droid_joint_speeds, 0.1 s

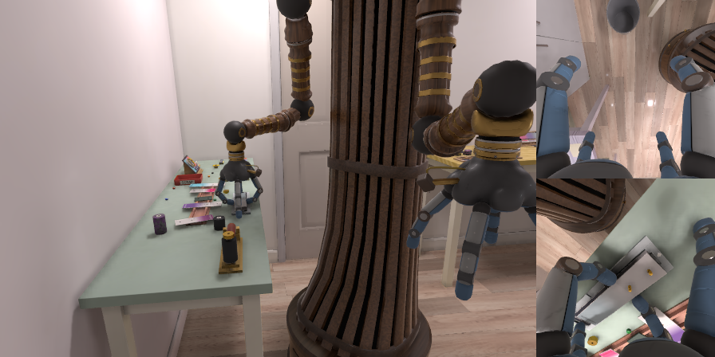R joints -25 -32 27 118 13 -89 45, 311 -348 12, -1 -1 -100, 72 -69 0, 44, tips 0 -34 161, 137 0 164, 0 30 162, -138 0 164. L joints 23 4 6 110 0 -114 61, 492 466 147, 0 0 -100, 0 -100 0, 195, tips 0 110 179, 110 0 179, 0 -110 179, -110 0 179. Torso joints 567. Base. Camera 1095 537 445, -70 -65 -27, -67 74 -4

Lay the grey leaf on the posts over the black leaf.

[0.00, 0.00, 0.00, 0.00, 0.00, 0.00, 0.00, 0.78, 0.000, 0.000, 0.000, 0.000, 0.000, 0.000, 0.000, 0.000, 0.000, 0.000, 0.000, 0.000, 0.00, 0.00, 0.00, 0.00, 0.00, 0.00, 0.00, 0.00, 0.000, 0.000, 0.000, 0.000, 0.000, 0.000, 0.000, 0.000, 0.000, 0.000, 0.000, 0.000, 0.000, 0.000, 0.000, 0.00]
